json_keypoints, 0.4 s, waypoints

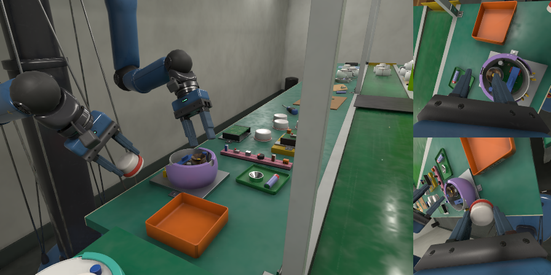R 352 -96 123, 20 58 -79, -16 -78 -61, 49. L 449 83 134, 49 -28 -83, -87 -14 -47, 47. Base. Camera 798 -455 383, -49 79 -36, 85 52 -2
{"right": {"points": [327.4, -165.5, 217.7, 357.1, -69.0, 144.2, 346.2, -122.7, 101.9]}, "left": {"points": [389.8, 116.6, 232.6, 419.7, 78.7, 117.7, 478.0, 88.2, 149.3]}, "base": [0.0, 0.0, 0.000]}

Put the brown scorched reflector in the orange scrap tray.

{"right": {"points": [327.3, -165.8, 218.0, 356.5, -72.5, 142.0, 346.8, -119.8, 104.7]}, "left": {"points": [378.2, 112.6, 209.9, 419.3, 51.2, 109.7, 465.1, 98.5, 121.8]}, "base": [-0.1, 0.1, 0.000]}
